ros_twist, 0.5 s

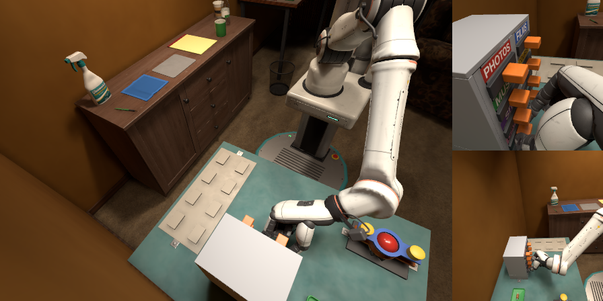R 763 180 72, 60 5 -79, 7 -100 -1, 7, tips 20 46 176, 22 86 178, 10 64 89, -15 61 80, -31 59 72. Base. Camera 939 200 719, -46 -43 -78, -61 79 -7

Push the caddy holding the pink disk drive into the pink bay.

twist: {linear: {x: -0.001, y: -0.001, z: -0.001}, angular: {x: 0.00, y: 0.00, z: 0.00}}
gripper: {position: 0.020}
thumb: {thumb_x: 0.000, thumb_y: -0.031, thumb_z: 0.003}
index: {index_x: -0.004, index_y: 0.032, index_z: 0.003}
middle: {middle_x: -0.001, middle_y: -0.003, middle_z: 0.014}
ring: {ring_x: 0.001, ring_y: -0.002, ring_z: 0.012}
little: {little_x: -0.001, little_y: -0.003, little_z: 0.010}
cmd_vel: {linear: {x: 0.000, y: 0.000}, angular: {z: 0.000}}
